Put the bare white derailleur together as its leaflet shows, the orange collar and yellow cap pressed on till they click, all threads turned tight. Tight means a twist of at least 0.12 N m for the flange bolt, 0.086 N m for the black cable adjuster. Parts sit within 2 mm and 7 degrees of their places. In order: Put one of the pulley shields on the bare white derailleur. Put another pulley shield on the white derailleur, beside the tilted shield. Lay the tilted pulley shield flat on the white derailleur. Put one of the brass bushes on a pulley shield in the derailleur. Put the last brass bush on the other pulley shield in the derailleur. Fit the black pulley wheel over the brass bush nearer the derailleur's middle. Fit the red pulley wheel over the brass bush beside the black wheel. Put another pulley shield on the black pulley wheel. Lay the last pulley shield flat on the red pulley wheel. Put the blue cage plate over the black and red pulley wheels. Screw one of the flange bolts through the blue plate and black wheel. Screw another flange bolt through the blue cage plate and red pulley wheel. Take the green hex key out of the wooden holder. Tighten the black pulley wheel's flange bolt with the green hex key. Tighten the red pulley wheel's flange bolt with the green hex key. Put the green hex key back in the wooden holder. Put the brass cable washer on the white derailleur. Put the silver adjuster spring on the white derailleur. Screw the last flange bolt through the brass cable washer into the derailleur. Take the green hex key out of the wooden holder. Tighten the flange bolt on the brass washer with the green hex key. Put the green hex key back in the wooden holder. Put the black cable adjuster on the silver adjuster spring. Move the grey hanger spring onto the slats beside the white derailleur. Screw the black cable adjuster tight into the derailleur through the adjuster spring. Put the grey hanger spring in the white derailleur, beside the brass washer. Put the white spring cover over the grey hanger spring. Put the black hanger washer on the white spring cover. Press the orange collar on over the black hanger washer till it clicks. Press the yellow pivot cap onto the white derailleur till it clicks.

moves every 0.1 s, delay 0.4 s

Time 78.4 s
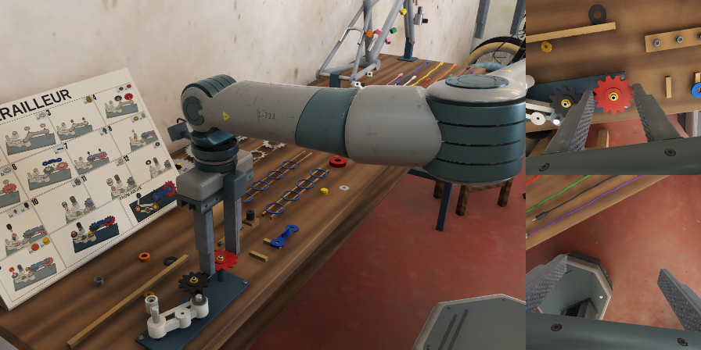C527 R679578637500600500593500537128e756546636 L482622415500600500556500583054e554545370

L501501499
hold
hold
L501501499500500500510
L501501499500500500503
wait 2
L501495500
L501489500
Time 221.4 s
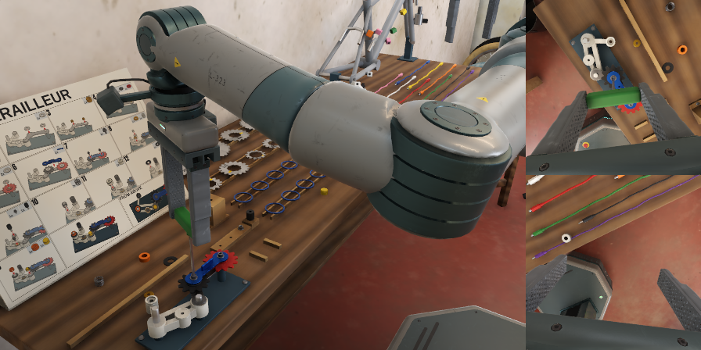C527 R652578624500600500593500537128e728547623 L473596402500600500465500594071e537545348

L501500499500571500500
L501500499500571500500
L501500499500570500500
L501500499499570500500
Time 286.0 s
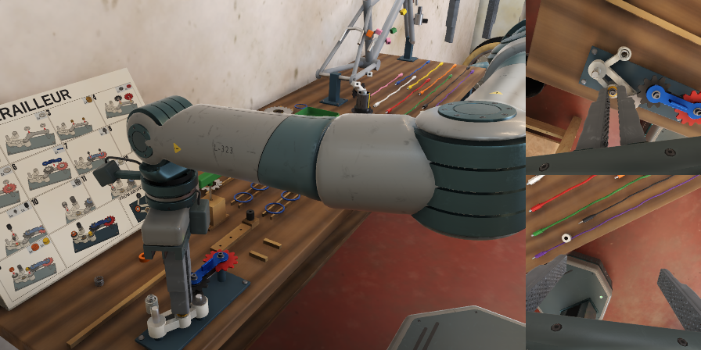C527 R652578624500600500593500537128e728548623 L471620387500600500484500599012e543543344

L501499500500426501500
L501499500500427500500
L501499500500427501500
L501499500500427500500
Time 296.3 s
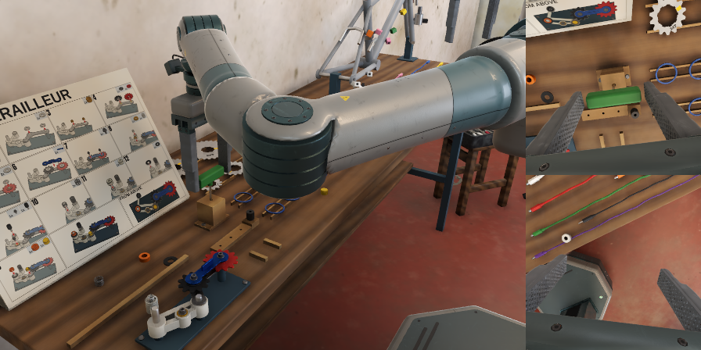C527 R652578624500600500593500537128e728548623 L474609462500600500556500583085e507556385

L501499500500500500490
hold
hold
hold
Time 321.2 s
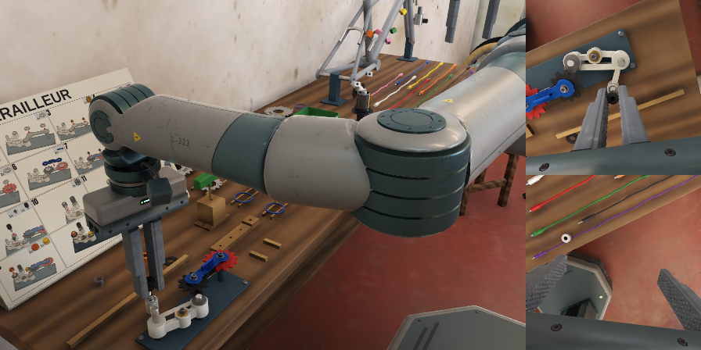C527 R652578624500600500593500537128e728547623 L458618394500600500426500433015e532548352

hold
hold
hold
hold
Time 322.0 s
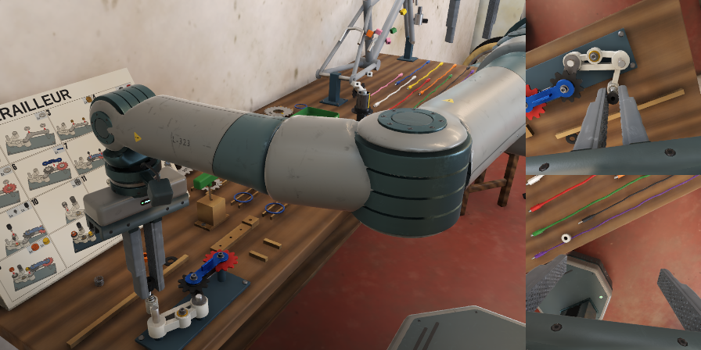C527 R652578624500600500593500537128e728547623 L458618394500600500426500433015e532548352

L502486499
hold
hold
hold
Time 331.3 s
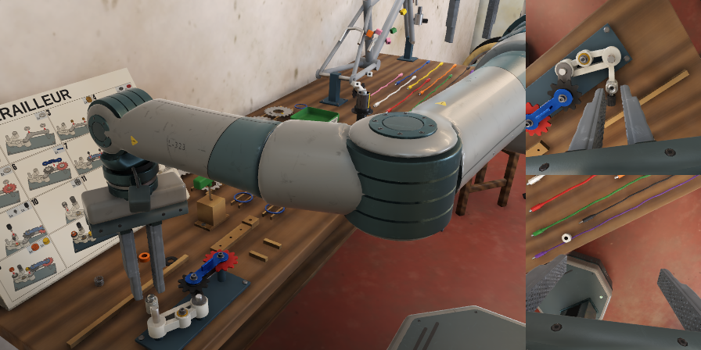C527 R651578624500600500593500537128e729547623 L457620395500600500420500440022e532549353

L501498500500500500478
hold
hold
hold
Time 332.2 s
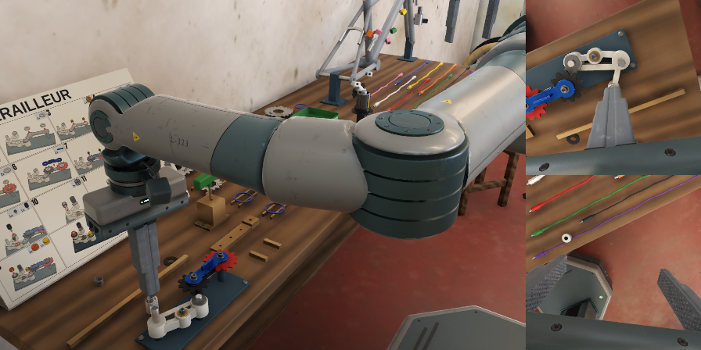C527 R652578624500600500593500537128e729547623 L458618394500600500426500433000e532548353

L501499500500573500500
L501499500500573500500
L501500500500573500500
L501499500500574500500
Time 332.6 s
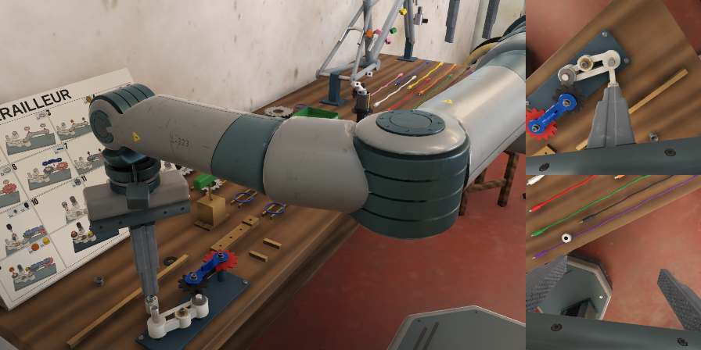C527 R651578624500600500593500537128e729547623 L458618394500600500403500476000e532548352

L501499500500574500500
L501499499500574500500
L501499499500573500500
L501499499500573500500
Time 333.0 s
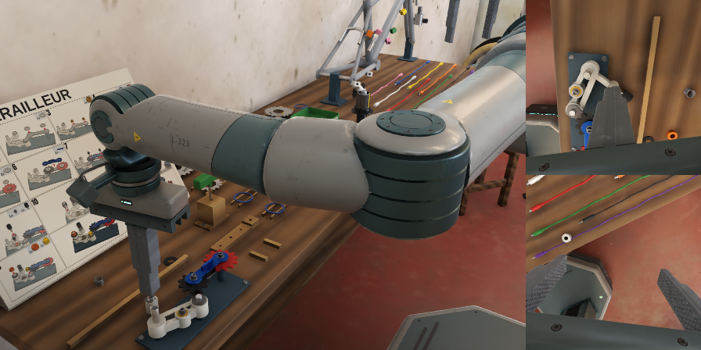C527 R652578624500600500593500537128e729547623 L458618394500600500412500547000e532548352

L501499500500573500500
L501499500500574500500
L500499500500574501500
L500499500500574501500
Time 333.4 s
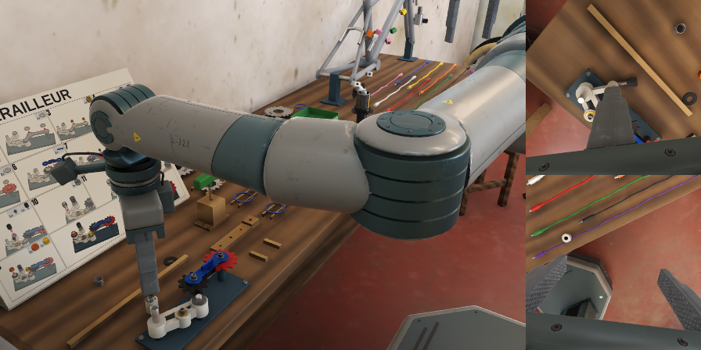C527 R652578624500600500593500537128e729547623 L458618394500600500487500599000e533548352

L501499500500573501500
L501499500499573500500
L501499500499573500500
L501499500499574500500
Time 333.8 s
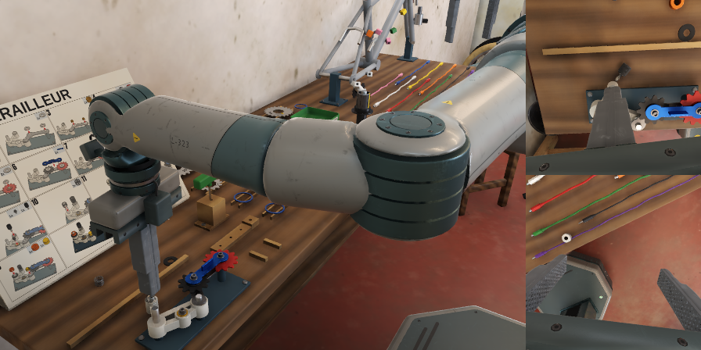C527 R652578624500600500593500537128e729547623 L458618394500600500556500583000e532549352

L501499499500574500500
L501499499500574500500
L501499499500573500500
L501499500500573500500
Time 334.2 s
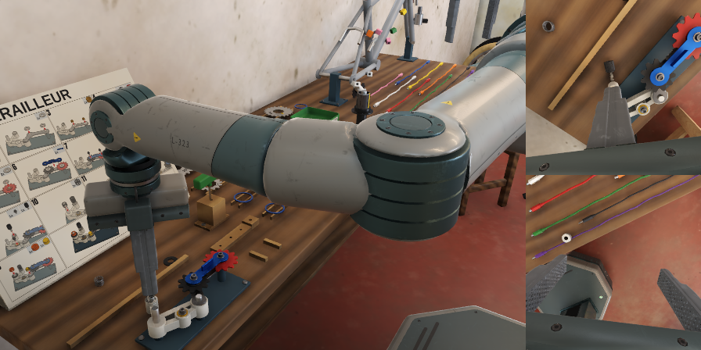C527 R652578624500600500593500537128e729547623 L458618394500600500599500514000e532549352

L501499500500573500500
L501499500500574500500
L501499500500574500500
L501499500500570500500
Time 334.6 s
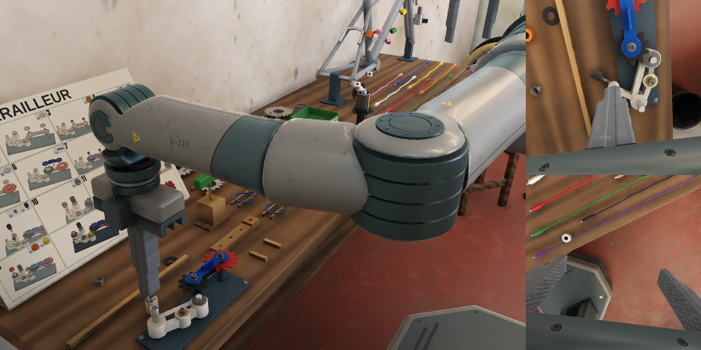C527 R652578624500600500593500537128e729547623 L458618394500600500576500435000e532549352

L501499500500550500500
L501499500500528500500
hold
hold
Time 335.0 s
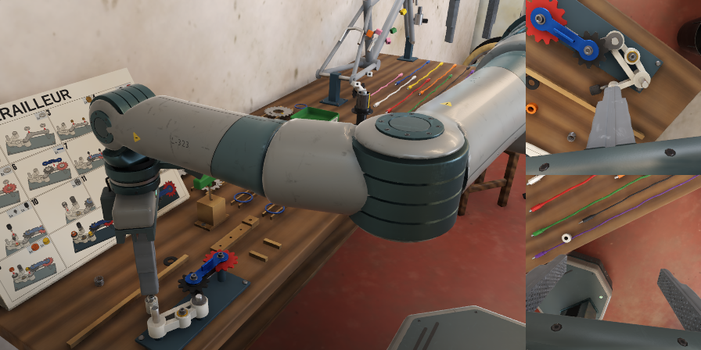C527 R652578624500600500593500537128e729547623 L458618394500600500503500400000e532549352

hold
hold
L501499499501499500522
hold
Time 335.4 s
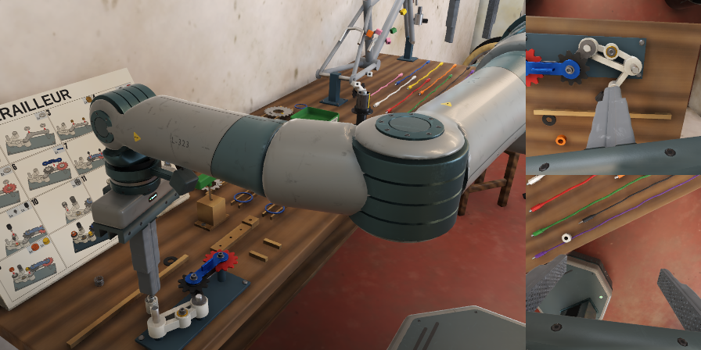C527 R652578624500600500593500537128e729547623 L458618394500600500460500409000e532549353

hold
L501499500500500500500
L501499500500488500500
L501499500500466500500
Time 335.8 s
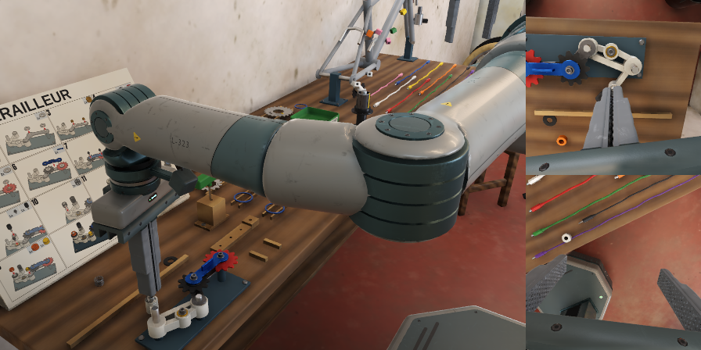C527 R651578624500600500593500537128e729547623 L458618394500600500460500408022e532549352

L501499500500445500500
L501499500500432500500
L501499500500428500500
L500499500500427500500
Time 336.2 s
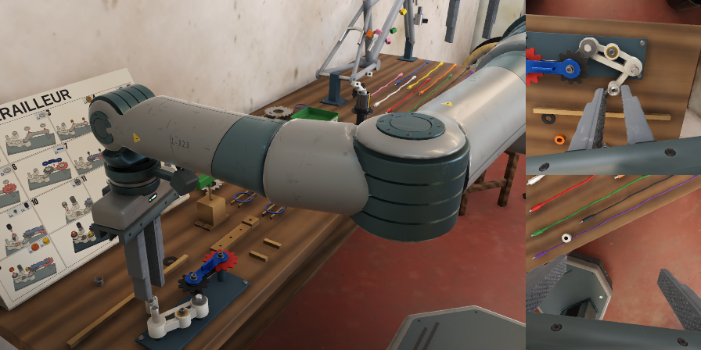C527 R652578624500600500593500537128e729547623 L458618394500600500466500406022e532549352

L500499500500427500500
L501499500500426500500
L501499499500426500500
L501499499500426500500
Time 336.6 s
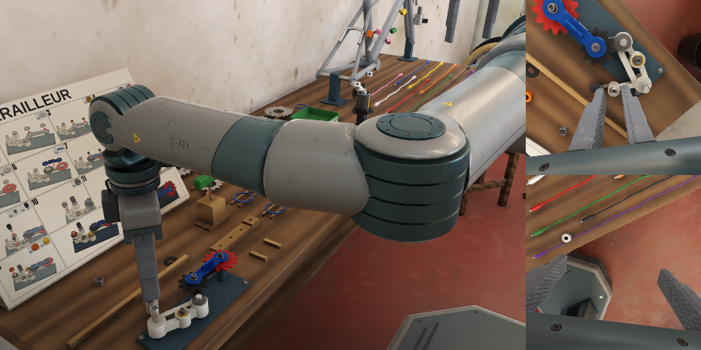C527 R652578624500600500593500537128e729547623 L458619394500600500539500408022e533549352

L501499499500427500500
L501499500500427500500
L501499500500427500500
L501498500500426500500
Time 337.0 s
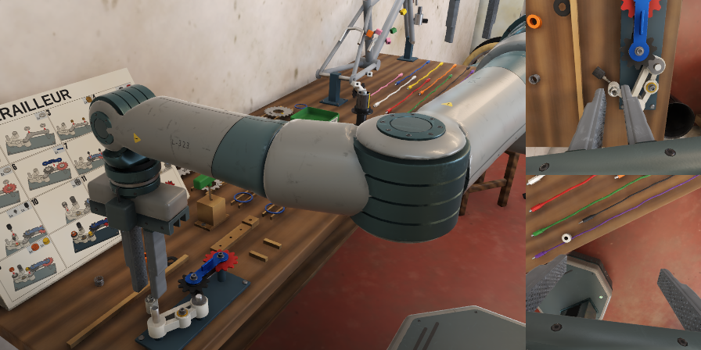C527 R651578624500600500593500537128e729547623 L458618394500600500594500467022e533549352

L501499500500426500500
L501499500500426500500
L501499500500427500500
L501499500500427500500
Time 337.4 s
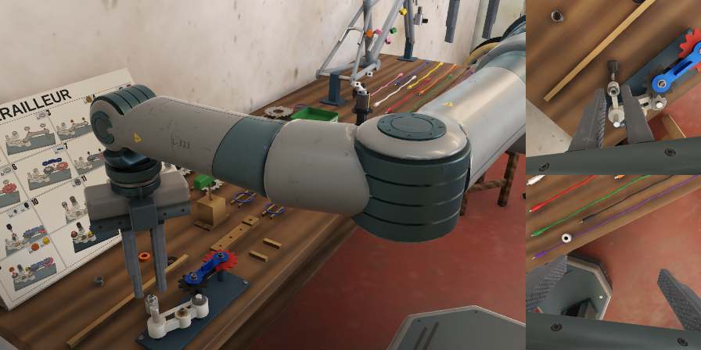C527 R652578624500600500593500537128e729547623 L458618394500600500588500548022e533549352

L501499499501427500500
L501499499501427500500
L501499499501426500500
L501499500500426500500
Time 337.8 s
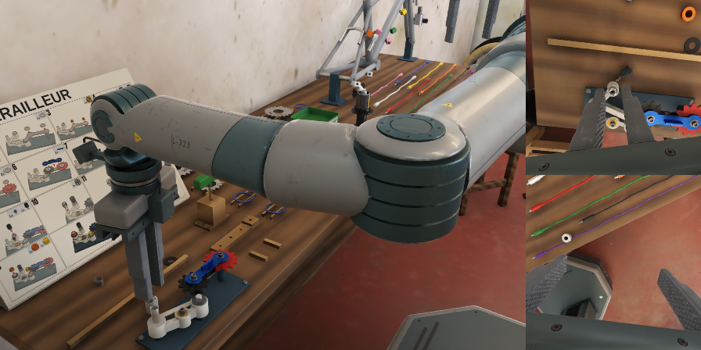C527 R652578624500600500593500537128e729547623 L458618394500600500523500597022e533549352

L501499500500426500500
L501499500500427500500
L501499500500427500500
L501499500500427500500
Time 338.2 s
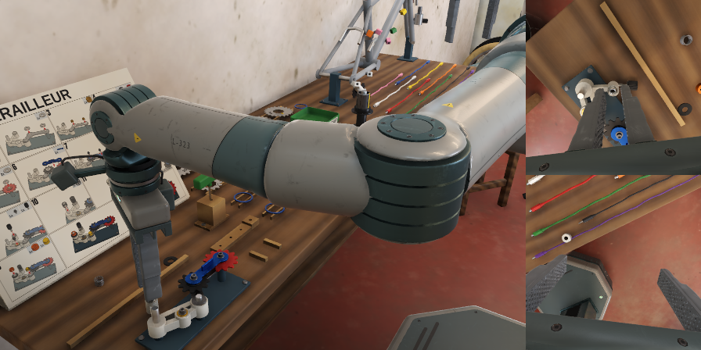C527 R652578624500600500593500537128e729547623 L458618394500600500443500582022e533549352

L501499500500427500500
L500499500500426501500
L501499500500439501500
L501500500500461501500
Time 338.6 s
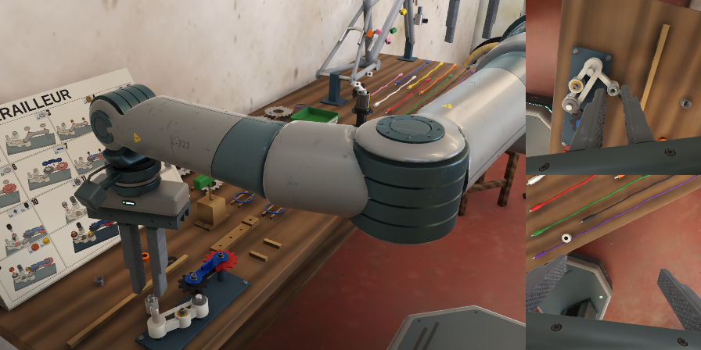C527 R652578624500600500593500537128e729547623 L458618394500600500401500513022e532550352

hold
hold
hold
hold
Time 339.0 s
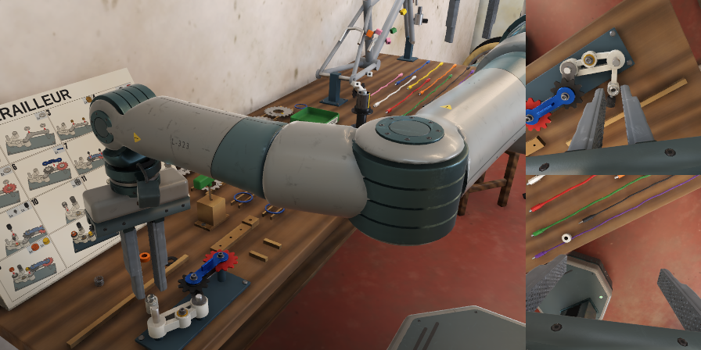C527 R651578624500600500593500537128e729547623 L458618394500600500422500437022e532550352

L501499499500500500478
hold
hold
hold
L501499500500513500500
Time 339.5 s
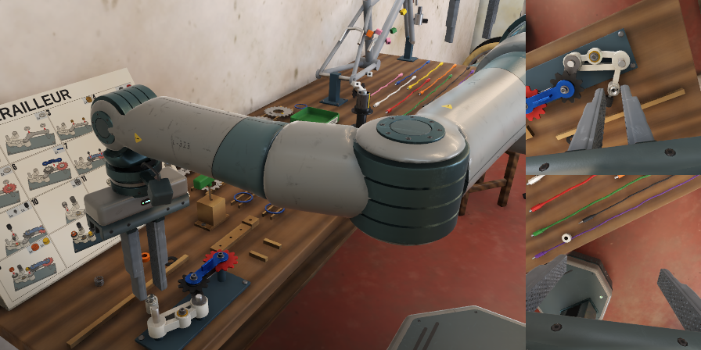C527 R652578624500600500593500537128e729547623 L458619394500600500426499433022e533550352

L501499500500535500500
L501499500500556500500
L501499500500568500500
L501499500500572500500
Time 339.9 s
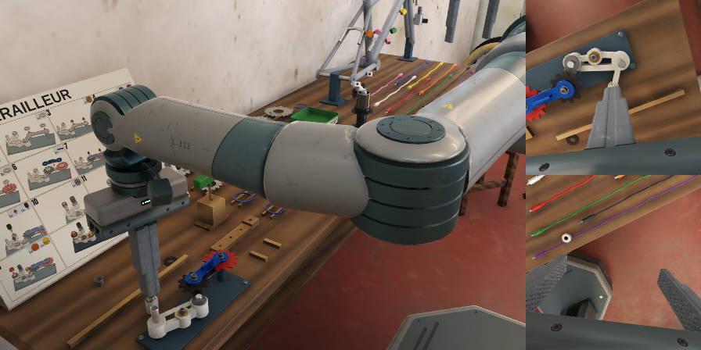C527 R652578624500600500593500537128e729547623 L458619394500600500425499433000e533550352

L501499500500573500500
L500499500500573500500
L500499500500573500500
L501499500500573500500e498499501
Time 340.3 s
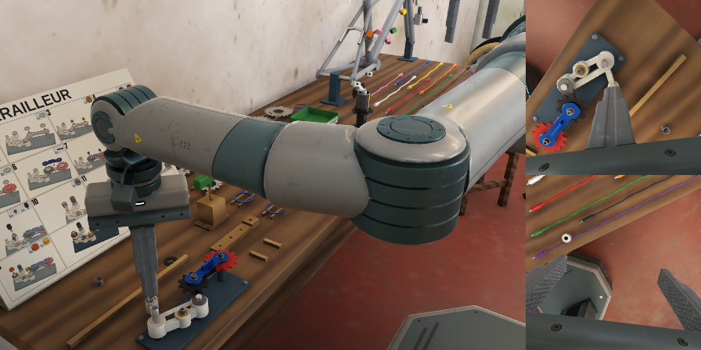C527 R652578624500600500593500537128e729547623 L458619394500600500401500487000e533550352

L501499500500574500500
L501499499500574500500
L501499499499574500500
L501499500499573500500
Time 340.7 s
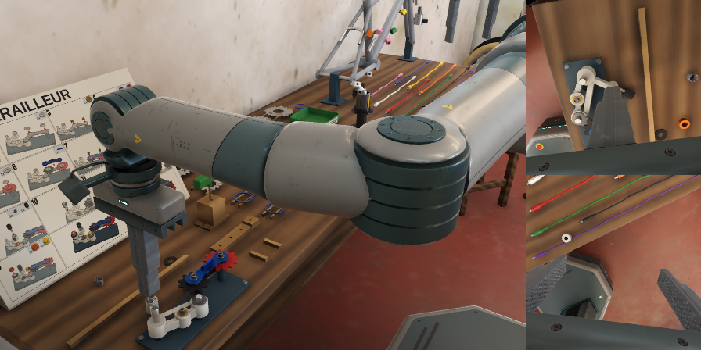C527 R652578624500600500593500537128e729547623 L458619394500600500424499565000e533550352

L501499500499573500500
L501499500500573500500
L501499499500574500500
L501499500500574500500
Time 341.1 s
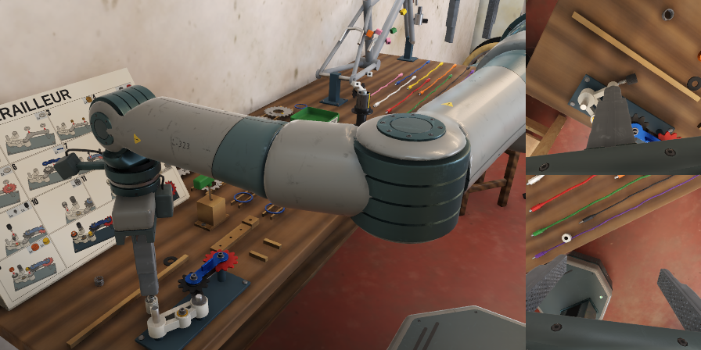C527 R652578623500600500593500537128e729546623 L458619394500600500497500600000e533549352

L501499500500574500500
L501499500500573500500
L501499500500573500500
L501499500500573501500
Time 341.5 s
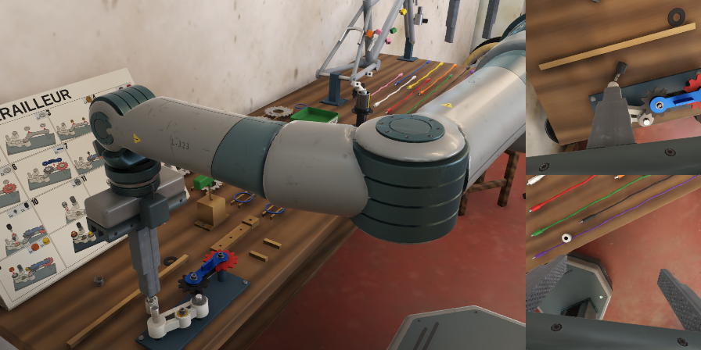C527 R652578624500600500593500537128e729546623 L458619394500600500572500569000e532549352

L501499500500574501500
L501499499500574501500
L501499499500574500500
L501499499500573500500
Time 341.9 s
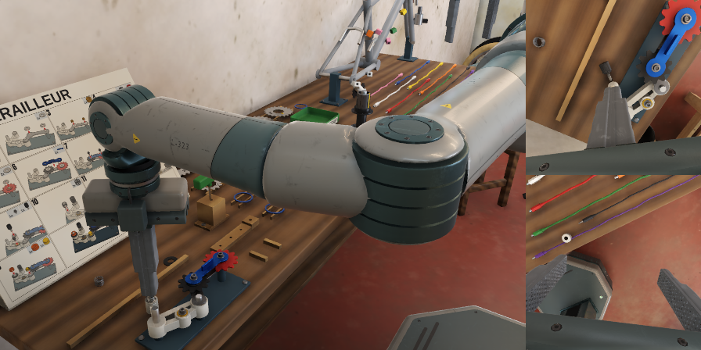C527 R651578624500600500593500537128e729546623 L458619394500600500600500493000e532550353

L501499500500573500500
L501499500500573500500
L501499500500574500500
L501499500500561500500
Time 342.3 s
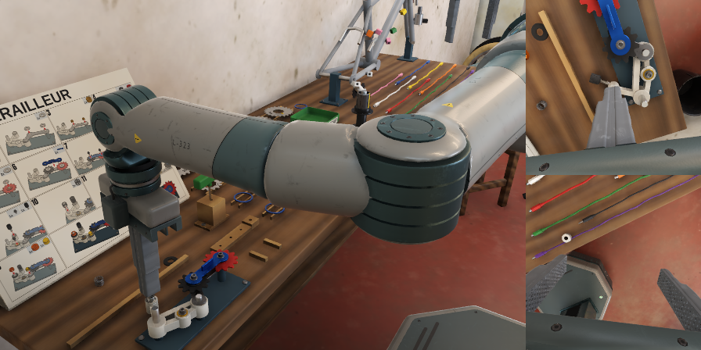C527 R652578624500600500593500537128e729546623 L458619394500600500561500421000e533549352

L500499500500539500500
hold
hold
hold
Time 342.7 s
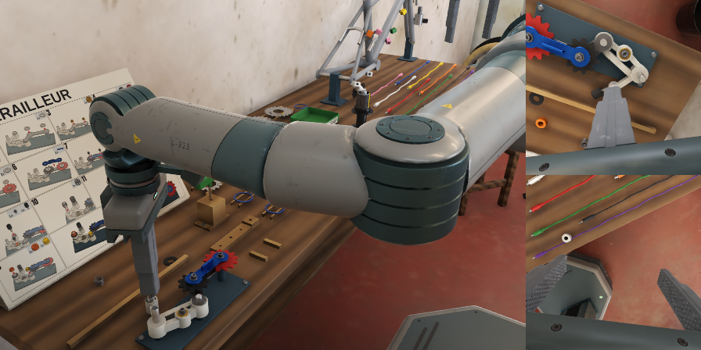C527 R652578624500600500593500537128e729546623 L458619394500600500482500402000e533550352

hold
L501499500500500501522
hold
hold
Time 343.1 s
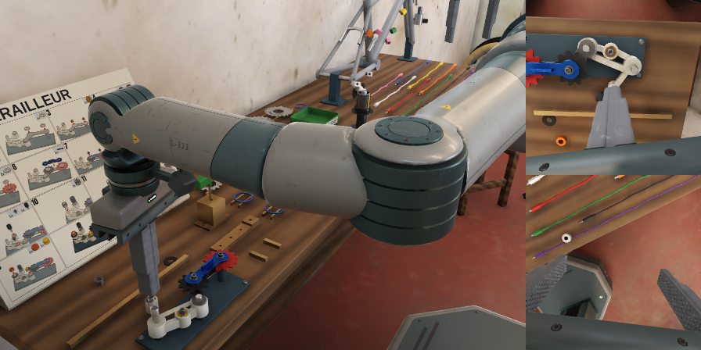C527 R651578624500600500593500537128e729546623 L458619394500600500460500409000e532550353

L501499499500500500500
L501499499500496500500
L501499499500478500500
L501499500500457500500
L501499500500441500500
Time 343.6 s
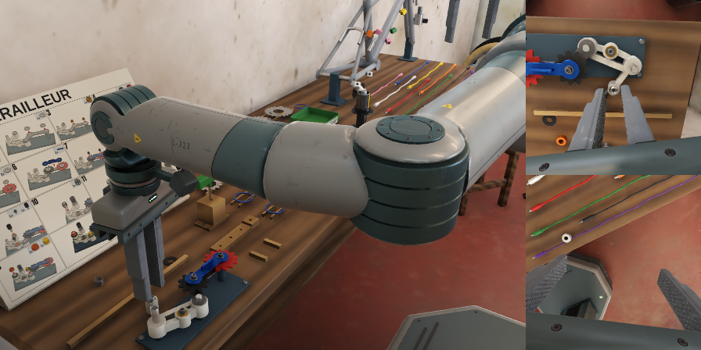C527 R652578624500600500593500537128e729546623 L458619394500600500460500409022e533550352

L501499500500434500500
L501499500500432500500
L501499500500432500500
L501499500500432500500
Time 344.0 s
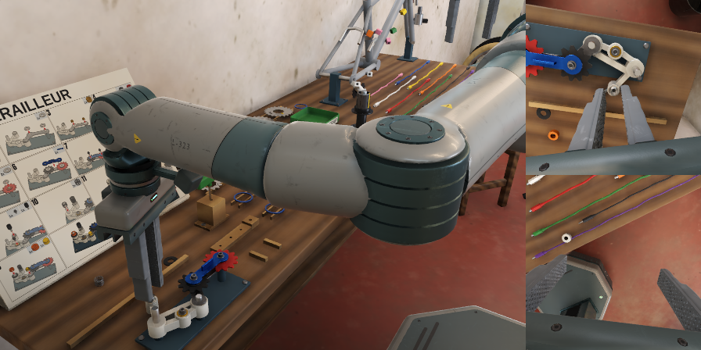C527 R651578624500600500593500537128e729546623 L458619394500600500478500402022e533550352

L501499500500432500500
L501499500500431500500
L501499500500431501500
L501499499500431501500
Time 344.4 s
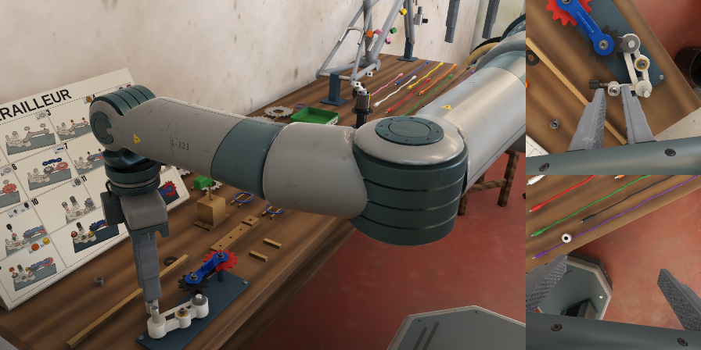C527 R652578624500600500593500537128e729546623 L458619394500600500551500414022e532550353

L501499499500432500500
L501499499501432500500
L501499500501431500500
L501499500500431500500
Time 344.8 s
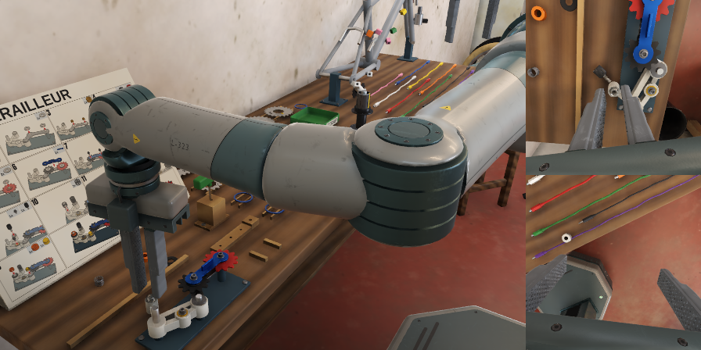C527 R651578624500600500593500537128e729546623 L458619394500600500597500475022e532550353

L501498500500431500500
L501499500500432500500
L501499500500432500500
L501499500500432500500
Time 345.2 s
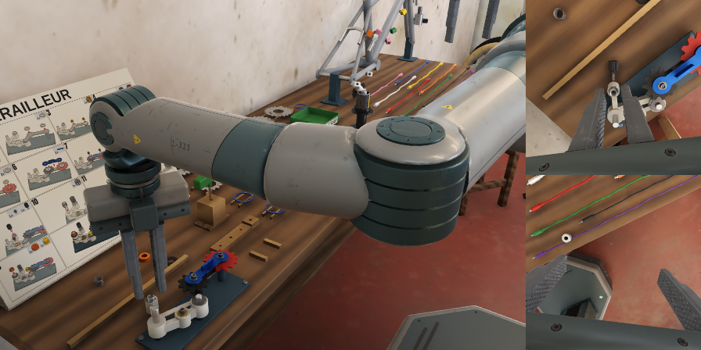C527 R651578624500600500593500537128e729546623 L458619394500600500586500550022e533550352

L501499500500431500500
L501499500501431500500
L501499500501431500500
L501499499501431500500
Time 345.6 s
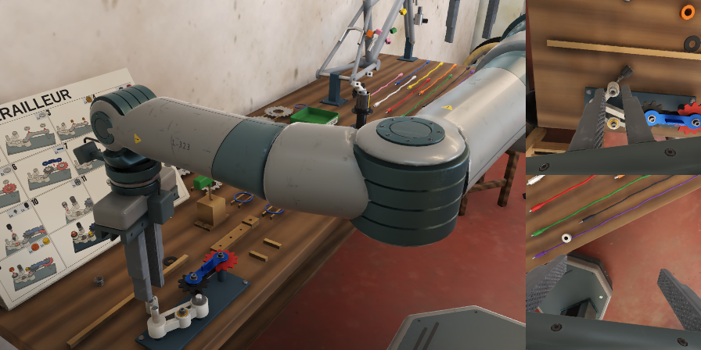C527 R652578624500600500593500537128e729546623 L458619394500600500526500597022e533550352

L501499499500431500500
L501499499500432500500
L501499500500432500500
L501499500500432500500
